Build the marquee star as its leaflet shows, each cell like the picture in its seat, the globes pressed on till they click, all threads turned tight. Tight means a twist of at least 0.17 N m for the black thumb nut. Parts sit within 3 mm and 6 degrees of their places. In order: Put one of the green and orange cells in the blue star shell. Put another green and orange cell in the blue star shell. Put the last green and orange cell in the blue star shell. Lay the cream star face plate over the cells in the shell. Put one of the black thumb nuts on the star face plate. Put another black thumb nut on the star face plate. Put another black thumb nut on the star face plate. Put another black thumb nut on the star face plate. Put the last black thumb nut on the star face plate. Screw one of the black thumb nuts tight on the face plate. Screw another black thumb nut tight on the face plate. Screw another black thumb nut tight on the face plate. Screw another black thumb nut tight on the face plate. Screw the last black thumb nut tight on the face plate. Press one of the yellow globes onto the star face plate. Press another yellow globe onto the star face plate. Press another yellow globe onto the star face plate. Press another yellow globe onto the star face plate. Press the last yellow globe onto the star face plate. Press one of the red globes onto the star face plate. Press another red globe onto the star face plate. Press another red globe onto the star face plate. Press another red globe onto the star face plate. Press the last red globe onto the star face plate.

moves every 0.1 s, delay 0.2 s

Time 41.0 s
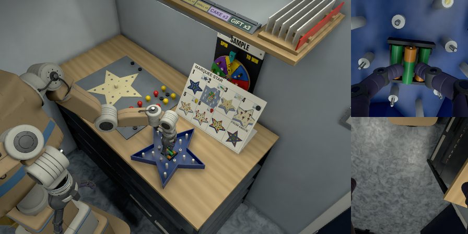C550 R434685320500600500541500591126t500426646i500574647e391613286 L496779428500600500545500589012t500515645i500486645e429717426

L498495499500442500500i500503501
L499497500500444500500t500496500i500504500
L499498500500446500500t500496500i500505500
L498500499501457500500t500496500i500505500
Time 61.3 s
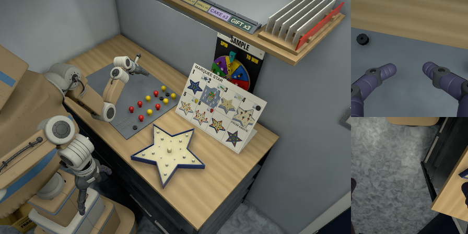C550 R439703341500600500541500591126t500426646i500574647e397631307 L453764557533575558587499451032t500524646i500476646e417741464

L469499563502487499500
L471501558502489500500
L473502552502491500500
L480504537502494500500
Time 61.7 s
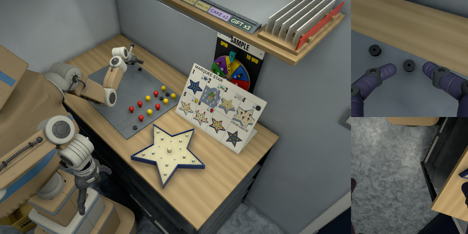C550 R439703341500600500541500591126t500426646i500574647e397631307 L441764583522573564595499468032t500524646i500476646e416732482

L486504525502496500500
L492502512501497500500
hold
hold
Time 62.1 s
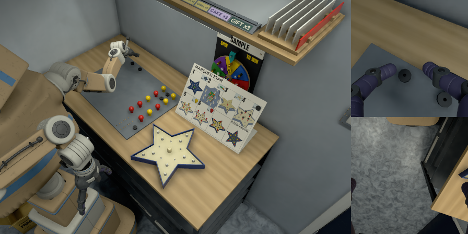C550 R439703341500600500541500591126t500426646i500574647e397631307 L434767597517572567597500475032t500524646i500476646e415726491

hold
R498501499 L499500499
R498507499e501509503 L499506499e511504501
R498514499e500516503 L499513499e519508501
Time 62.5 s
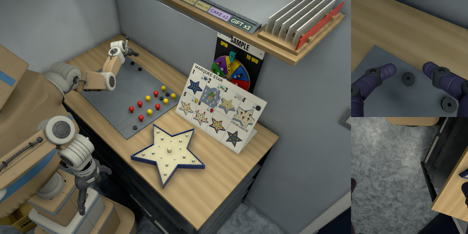C550 R439704341500600500541500591126t500426646i500574647e397631307 L434767598516572567597500476032t500524646i500476646e415726491

R498517500e500518504 L499516499e520509501
R498510500e500511503 L499508500e515502502
Le511497502
hold
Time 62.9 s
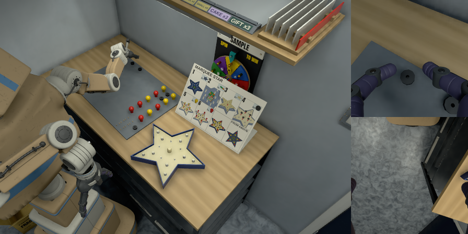C550 R439709341500600500541500591126t500426646i500574647e397637307 L434773598517572567597500476032t500524646i500476646e422729491

hold
L499499499
hold
L499501499500497500500
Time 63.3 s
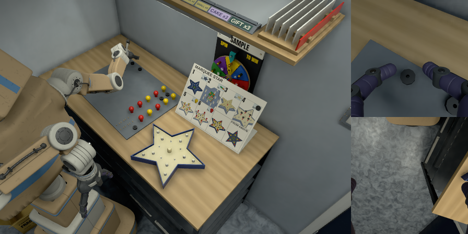C550 R439710341500600500541500591126t500426646i500574647e397637307 L434773598517572567597500476032t500524646i500476646e423728491

L497506499500491500500
L497512498501488500500
L497518498501490500500
L498520498500494500500
